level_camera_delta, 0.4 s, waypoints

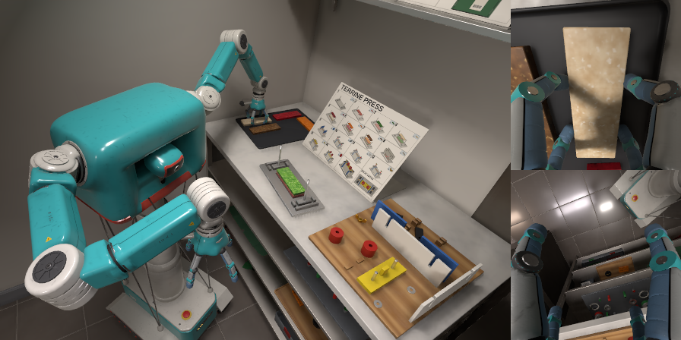R -68 649 448, 0 100 0, 56 0 83, 126, tips 0 -73 123, 72 0 123, 0 72 123, -72 0 123. L 58 812 1456, 0 100 -1, -91 0 40, 77, tips 0 46 123, 44 0 123, 0 -45 123, -45 0 123. Base. Camera 831, 4 62 78, 100 -6 0

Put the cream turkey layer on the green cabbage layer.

R501500500t500500500m500500500 L503440489501500500485t500497500i494500499m500506499r506500499 B500500500
